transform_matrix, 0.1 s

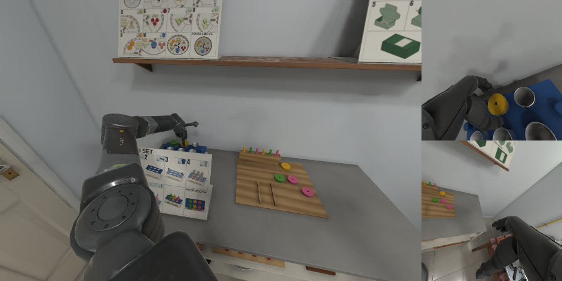R 351 -233 588, 0 0 -100, 100 0 0, 96, tips 15 -12 123, 21 106 124, 4 106 125, -13 107 122, -28 104 102. L 390 758 125, 0 1 -100, -57 -82 0, 58, tips 15 -10 125, 24 -83 125, 6 -83 125, -10 -40 65, -22 -39 57. Base. Head 50 35. Camera 46 70 663, 52 63 -58, 77 -64 0
right matrix: -0.001 1.000 -0.003 0.351 1.000 0.001 0.004 -0.233 0.004 -0.003 -1.000 0.588; gripper: 0.096; thumb: 0.015 -0.012 0.123; index: 0.021 0.106 0.124; middle: 0.004 0.106 0.125; ring: -0.013 0.107 0.122; little: -0.028 0.104 0.102
left matrix: 0.823 -0.569 0.000 0.390 -0.569 -0.823 0.006 0.758 -0.004 -0.005 -1.000 0.125; gripper: 0.058; thumb: 0.015 -0.010 0.125; index: 0.024 -0.083 0.125; middle: 0.006 -0.083 0.125; ring: -0.010 -0.040 0.065; little: -0.022 -0.039 0.057
base: 0.000 0.000 0.000
head: 0.880 0.619

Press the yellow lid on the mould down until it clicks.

right matrix: -0.001 1.000 -0.002 0.351 1.000 0.001 0.004 -0.233 0.004 -0.002 -1.000 0.588
left matrix: 0.822 -0.569 0.000 0.391 -0.569 -0.822 0.005 0.757 -0.003 -0.005 -1.000 0.126; gripper: 0.057; thumb: 0.015 -0.011 0.125; index: 0.024 -0.082 0.125; middle: 0.006 -0.081 0.125; little: -0.022 -0.039 0.059
